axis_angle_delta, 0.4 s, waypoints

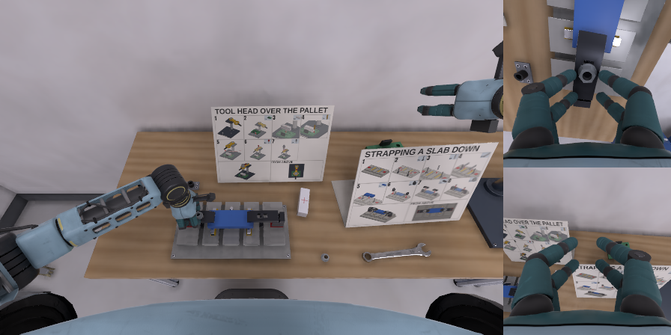R 498 -390 1269, 76 7 -64, 9 -100 0, 24, tips 19 -20 131, 19 20 131, -19 20 131, -19 -20 131. L 376 189 912, 2 -1 -100, -99 -13 -2, 29, tips 18 23 131, 19 -22 131, -19 -22 131, -19 22 131. Base. Head 0 57. Camera 122 -1 1588, 54 0 -84, 0 -100 0

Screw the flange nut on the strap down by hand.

right position: 0.0 0.0 0.0; rotation: -0.70 -0.64 -0.31 0.1; gripper: 2.4; index: 0.0 0.0 0.0; middle: 0.0 0.0 0.0; ring: 0.0 -0.1 0.0
left position: -1.5 -1.2 0.0; rotation: 0.01 0.00 1.00 59.5; gripper: 2.9; index: 0.0 0.0 0.0; middle: 0.0 0.0 0.0; ring: 0.0 0.0 0.0
base: 0.0 0.0 0.0
